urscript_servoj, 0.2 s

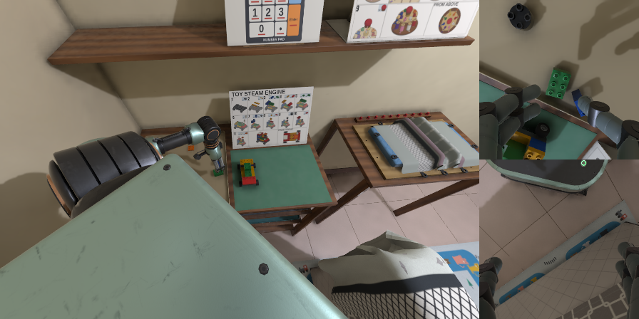R joints -29 11 64 16 -36 -23, 103 -331 593, 0 0 -100, 97 26 0, 126, tips 0 -75 146, 12 74 147, -12 74 147. L joints -18 50 106 47 -83 -92, 347 440 894, 1 1 -100, 26 97 1, 42, tips 0 30 146, 12 -29 146, -12 -29 146. Torso joints 840. Base. Head 44 56. Camera 102 50 1590, 40 39 -83, 69 -72 0
servoj([-0.5048, 0.1912, 1.1171, 0.2821, -0.6219, -0.3972]) # right
rq_move(0) # right
set_thumb([0.000, -0.075, 0.146]) # right
set_index([0.012, 0.074, 0.147]) # right
set_middle([-0.012, 0.074, 0.147]) # right
servoj([-0.3055, 0.8763, 1.8582, 0.8192, -1.4491, -1.6100]) # left
rq_move(171) # left
set_thumb([0.000, 0.030, 0.146]) # left
set_index([0.012, -0.029, 0.146]) # left
set_middle([-0.012, -0.029, 0.146]) # left
set_torso([0.840])
set_base([0.000, 0.000, 0.0000])
set_head([0.7657, 0.9750])

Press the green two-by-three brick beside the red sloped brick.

servoj([-0.3065, 0.8542, 1.8238, 0.8102, -1.4328, -1.8585]) # left
set_index([0.012, -0.028, 0.146]) # left
set_middle([-0.012, -0.028, 0.146]) # left
set_base([0.000, 0.000, -0.0001])
set_head([0.7635, 0.9751])
